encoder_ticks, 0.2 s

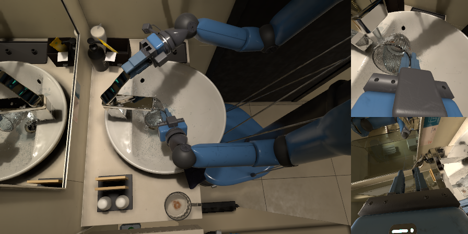R joints -23 11 101 47 -45 -134, 585 129 300, 56 81 -18, -10 -14 -98, 28. L joints 19 -10 104 55 -80 -85, 460 157 101, 47 -69 -54, -86 -51 -10, 7. Torso joints 757. Camera 402 435 909, 2 -32 -95, -96 -28 8
1783,2175,3201,2588,1533,528,28,2267,1929,3236,2679,1141,1080,7,757

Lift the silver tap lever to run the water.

1783,2174,3202,2588,1533,529,28,2264,1930,3245,2679,1141,1168,0,757
